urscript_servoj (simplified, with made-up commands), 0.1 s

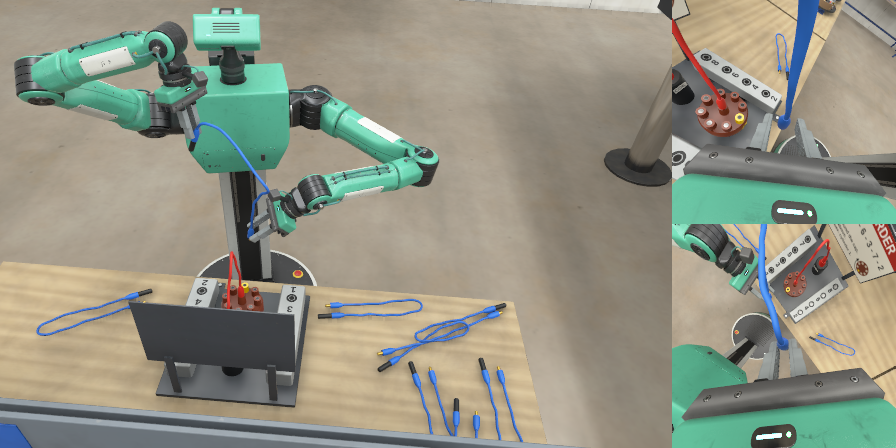R joints 135 32 -89 95 129 -100 20, 472 -101 545, 11 13 -99, 76 -65 0, 14. L joints 80 45 -77 115 111 -53 -18, 505 21 242, -6 -78 -63, -98 -8 19, 34. Torso joints 657. Base. Camera 1588 13 1219, -73 16 -66, 18 98 4
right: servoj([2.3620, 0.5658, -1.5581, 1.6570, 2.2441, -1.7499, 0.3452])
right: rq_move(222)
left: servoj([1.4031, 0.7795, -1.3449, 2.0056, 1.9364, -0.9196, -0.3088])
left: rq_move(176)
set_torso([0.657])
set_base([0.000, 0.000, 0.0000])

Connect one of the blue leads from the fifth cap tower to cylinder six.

right: servoj([2.3618, 0.5666, -1.5579, 1.6571, 2.2439, -1.7491, 0.3448])
right: rq_move(255)
left: servoj([1.4061, 0.7721, -1.3478, 2.0023, 1.9310, -0.9208, -0.3022])
set_base([0.000, 0.000, -0.0002])
